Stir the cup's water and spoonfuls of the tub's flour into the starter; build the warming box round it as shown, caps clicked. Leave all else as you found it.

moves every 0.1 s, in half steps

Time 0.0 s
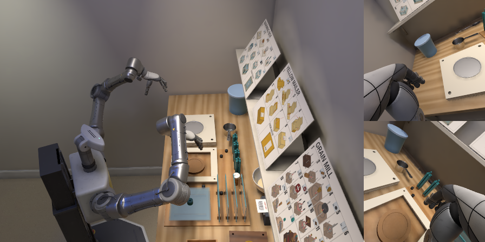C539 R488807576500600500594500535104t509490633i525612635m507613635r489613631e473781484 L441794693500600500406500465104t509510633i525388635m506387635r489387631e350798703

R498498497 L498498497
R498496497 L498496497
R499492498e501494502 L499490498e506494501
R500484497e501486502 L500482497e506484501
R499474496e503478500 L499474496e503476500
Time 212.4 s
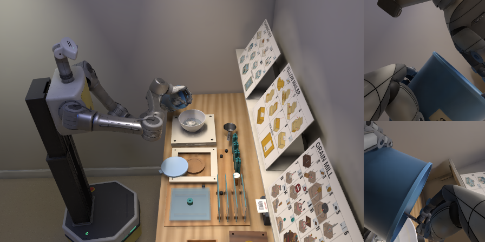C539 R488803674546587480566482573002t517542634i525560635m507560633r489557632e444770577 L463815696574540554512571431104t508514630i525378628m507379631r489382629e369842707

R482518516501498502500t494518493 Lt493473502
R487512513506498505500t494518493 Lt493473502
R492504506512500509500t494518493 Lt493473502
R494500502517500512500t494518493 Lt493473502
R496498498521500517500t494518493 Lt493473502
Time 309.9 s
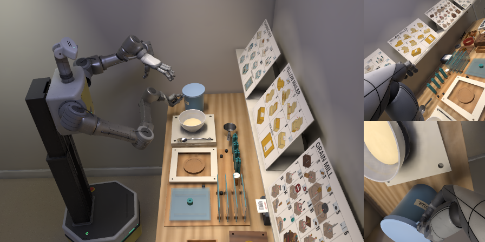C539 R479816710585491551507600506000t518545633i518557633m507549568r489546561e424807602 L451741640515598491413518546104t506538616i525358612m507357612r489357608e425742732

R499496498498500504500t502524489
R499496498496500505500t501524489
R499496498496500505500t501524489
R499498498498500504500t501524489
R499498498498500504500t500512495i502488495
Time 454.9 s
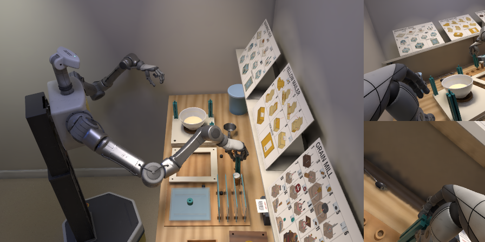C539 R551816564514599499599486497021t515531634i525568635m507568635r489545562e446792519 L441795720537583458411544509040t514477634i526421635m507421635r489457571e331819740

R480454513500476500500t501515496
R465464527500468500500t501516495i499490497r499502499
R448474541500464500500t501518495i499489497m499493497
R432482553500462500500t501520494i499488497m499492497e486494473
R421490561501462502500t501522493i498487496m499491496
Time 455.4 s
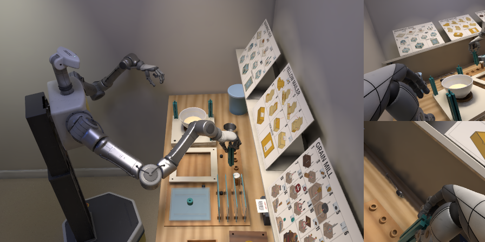C539 R541806574514599503595485527021t515531634i526568636m506568635r488547560e444788512 L441795720537583458411544509040t514477634i526421635m507421635r489457571e331819740

R416494568501462502500t501522493
R413498570501462502500t501522493
R414500572501464502500t501522493m500492497
R414500572501464502500t501522493
R413498570501462502500t501522493
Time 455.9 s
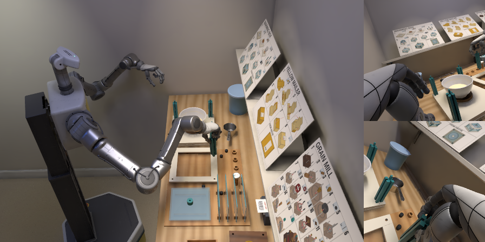C539 R518806593513599507581485557020t515531634i526568636m507568635r488547560e441790509 L441795720537583458411544509040t514477634i526421635m507421635r489457571e331819740

R413498570501462504500t501522493
R413500570501464504500t501522493
R414500572501464502500t501522493
R414498572501462502500t501522493
R414496572501462502500t501522493
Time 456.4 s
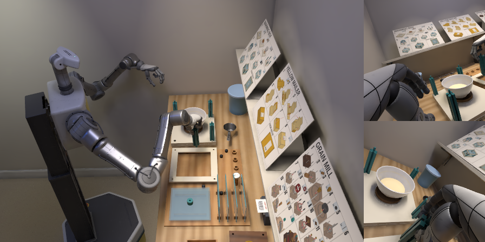C539 R495806613509599511556486581020t515531634i526568636m507568635r488547560e442792512 L441795720537583458411544509040t514477634i526421635m507421635r489457571e331819740

R414500569501464502500t501522493
R416502571501464502500t501522493
R419504568501462502500t501522493
R425508561501462502500t501522493
R438514551501462502500t501522493
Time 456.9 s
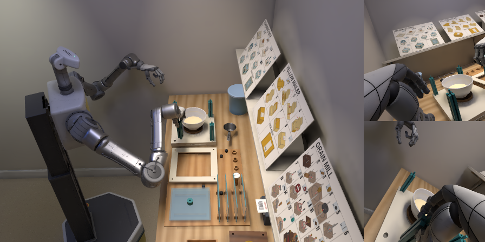C539 R474807631505599513526486596020t515531634i526568636m507568635r488547560e446794521 L441795721537583458411544509040t514477634i526421635m507421635r489457571e331819740

R456520534501466502500t501521493
R475520520501472502500t501521493
R485516509501480502500t501521493
R492512503501488502500t501521493
R497506500501494502500t501521493
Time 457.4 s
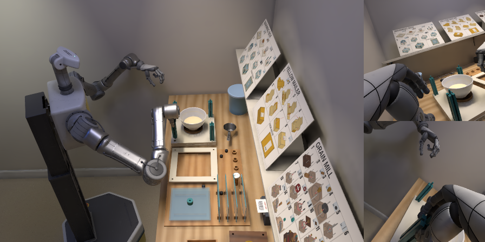C539 R467812637501599514504486599020t515531634i526568636m507568635r488547560e447795525 L441795721537583458411544509040t514477634i526421635m507421635r489457571e331819740

Rt501521493
R498498497t501521493
Rt501521493
Rt501521493m500493497
Rt501521493i498487495
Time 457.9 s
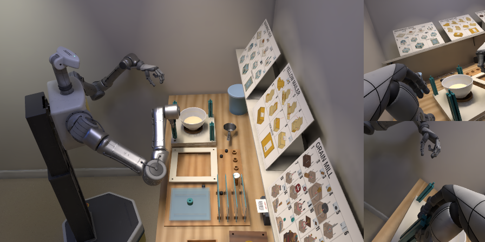C539 R467812637500599514502486599020t515531634i526568636m507568635r488547560e447795525 L441795721537583458411544509040t514477634i526421635m507421635r489457571e331819740

Rt501521493
R499498496t500515496i498490497m500496499
Rt500515496
R499498498t500515496
Rt500515496
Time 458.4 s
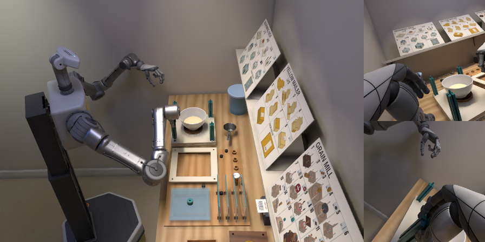C539 R467812637500599514502486599021t515531634i526568636m507568635r488547560e447795525 L441795721537583458411544509040t514477634i526421635m507421635r489457571e331819740

Rt500515496
R498504497499498498500t500515496
R498512497496494498500t500515496
R498516497496494501500t500515496
R497512500497496502500t500515496
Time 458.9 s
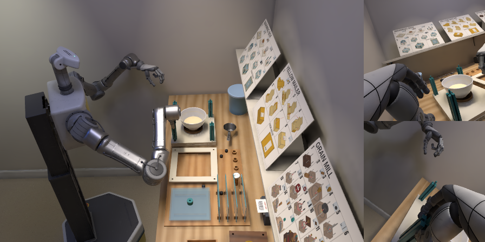C539 R467815636500599512499488599021t515531634i525568636m507568635r488547560e447795525 L441795721537583458411544509040t514477634i526421635m507421635r489457571e331819740

R497510500t500515496
R498512497t500515496
R498510497t500515496
Rt500515496
Rt500515496
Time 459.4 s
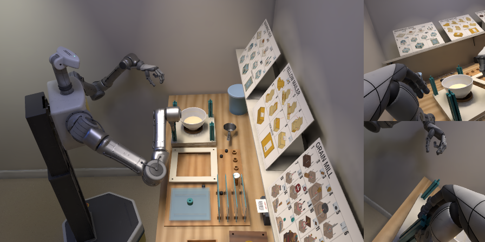C539 R466818636499599511498489599021t515531634i525568636m507568635r488547560e447796525 L441795721537583458411544509040t514477634i526421635m507421635r489457571e331819740

Rt500515496
Rt500515496
R499502498t500515496
R499510498t500515496
R499512498t500515496
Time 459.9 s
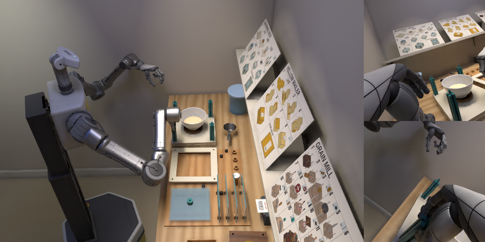C539 R467818637499599511499489599021t515531634i525568636m507568635r488547560e446796525 L441795721537583458411544509040t514477634i526421635m507421635r489457571e331819740

Rt500515496
Rt500508498i499495498m500498499
Rt500499500i500499500m500499500
Ri500501500m500501500
Rt500499500
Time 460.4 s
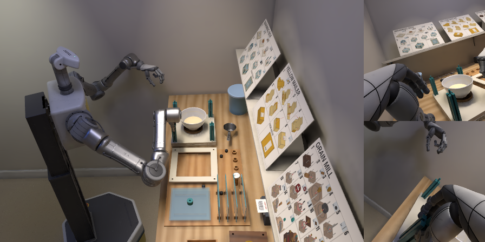C539 R467819637499599511499489599023t515530634i526569636m507569635r488547560e446797525 L441795721537583458411544509040t514477634i526421635m507421635r489457571e331819740

Ri500501500m500502500
Rt500499500i500501500
Rt499495500i500505500m500505500
Rt499491500i500510500m500508500r500498505
Ri500510500m500509500r501497507
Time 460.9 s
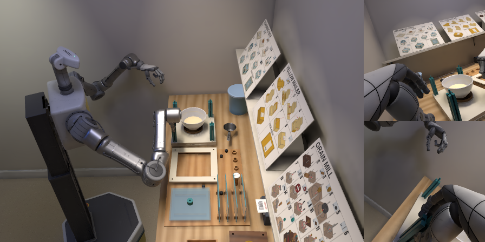C539 R467820637499599511499489599033t514525634i526574636m507574635r488547561e446797525 L441795721537583458411544509040t514477634i526421635m507421635r489457571e331819740

Rt499496500r501498508
Rr500499506
Rm499501500r500499504
Rr500499503
hold
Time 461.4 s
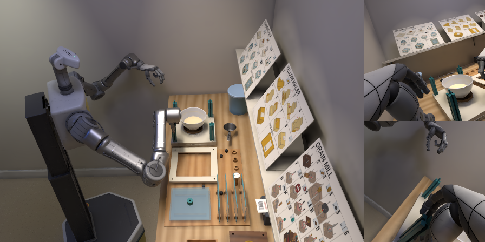C539 R467820637499599511498489599044t514521634i526581636m507580635r489543570e446797525 L441795721537583458411544509040t514477634i526421635m507421635r489457571e331819740

hold
R499480498
R498458497t500502500i500497500m500498500
R499436496499502498500t501506500i500493500m500495500
R503426490500508500500t501509500i500490500m500491500
